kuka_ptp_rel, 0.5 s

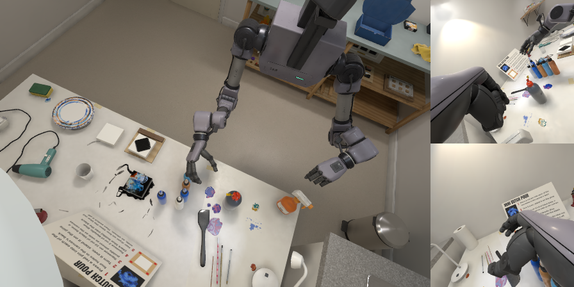R joints 12 -1 118 16 -61 55, 597 -187 1044, 51 72 -47, 84 -54 8, 71, tips 15 4 124, 24 90 125, 5 90 125, -15 89 122, -37 89 109. L joints 15 26 136 56 -86 -7, 480 202 1084, 27 -26 -93, -65 66 -37, 0, tips 21 -44 80, 20 -47 125, 5 -44 74, -11 -40 66, -27 -38 60. Torso joints 462. Base. Camera 921 -177 1914, -47 -2 -88, -30 94 14

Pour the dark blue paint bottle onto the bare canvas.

R: PTP_REL {A1 -0.11, A2 -0.78, A3 0.03, A4 -0.41, A5 -0.02, A6 -0.31}
R: GRIP(70.6)
L: PTP_REL {A1 -0.21, A2 1.31, A3 0.02, A4 0.73, A5 0.81, A6 0.34}
SET_base({forward 43.3, left -132.7, turn_left -3.93})
